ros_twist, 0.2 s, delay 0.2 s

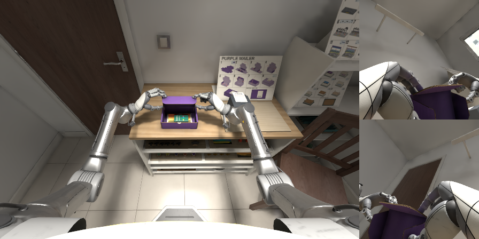R 665 -89 986, 36 85 -37, 21 31 93, 26, tips 14 22 133, 17 82 135, 7 47 78, -11 44 69. L 671 96 984, 30 -88 -37, -30 27 -91, 57, tips 13 -14 134, 25 -87 135, 7 -87 135, -11 -87 131. Base. Head 0 50. Camera 131 0 1472, 64 0 -77, 0 -100 0

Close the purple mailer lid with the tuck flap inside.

right_twist: {linear: {x: 0.000, y: 0.000, z: 0.000}, angular: {x: 0.00, y: 0.00, z: 0.00}}
right_gripper: {position: 0.026}
right_thumb: {thumb_x: 0.000, thumb_y: -0.022, thumb_z: 0.001}
right_index: {index_x: -0.002, index_y: 0.022, index_z: 0.004}
right_middle: {middle_x: 0.000, middle_y: 0.000, middle_z: -0.007}
right_ring: {ring_x: 0.000, ring_y: 0.000, ring_z: -0.007}
left_twist: {linear: {x: 0.000, y: 0.000, z: 0.000}, angular: {x: 0.00, y: 0.00, z: 0.00}}
left_gripper: {position: 0.046}
left_thumb: {thumb_x: 0.012, thumb_y: -0.122, thumb_z: -0.004}
left_index: {index_x: 0.000, index_y: 0.042, index_z: -0.005}
left_middle: {middle_x: 0.004, middle_y: 0.022, middle_z: -0.003}
left_ring: {ring_x: -0.005, ring_y: 0.003, ring_z: 0.000}
cmd_vel: {linear: {x: 0.000, y: 0.000}, angular: {z: 0.00}}
head: {pan: 0.00, tilt: 0.00}
